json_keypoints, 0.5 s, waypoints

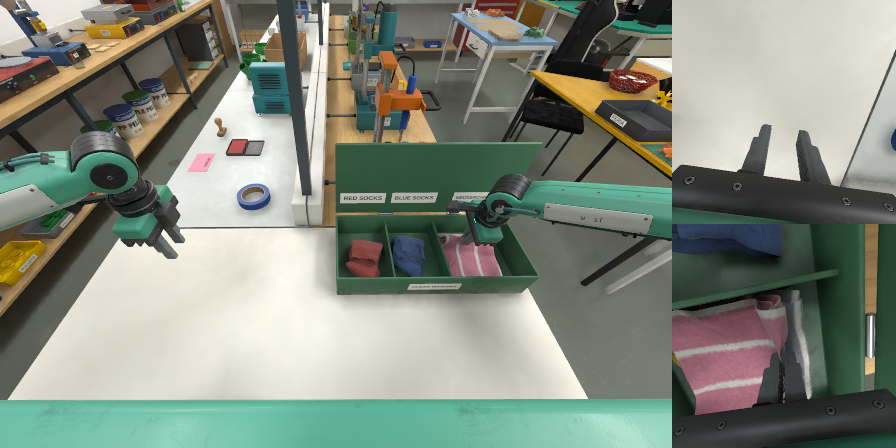R 577 -368 56, 19 0 -98, 98 0 19, 3. L 452 337 198, 1 0 -100, 100 0 1, 29. Base. Head 0 49. Camera 133 0 631, 66 0 -75, 0 -100 0
{"right": {"points": [553.8, -367.9, 173.3, 565.5, -367.6, 53.3, 588.3, -367.7, 57.7]}, "left": {"points": [451.0, 337.4, 317.6, 476.6, 337.2, 197.8, 427.5, 337.0, 197.3]}, "base": [0.0, 0.0, 0.000], "head": [-0.001, 0.849]}

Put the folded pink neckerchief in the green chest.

{"right": {"points": [551.7, -369.1, 171.1, 561.9, -368.7, 49.1, 608.4, -368.8, 62.6]}, "left": {"points": [451.1, 337.6, 317.4, 476.9, 337.3, 197.7, 427.7, 337.2, 197.2]}, "base": [-0.1, 0.1, 0.000]}
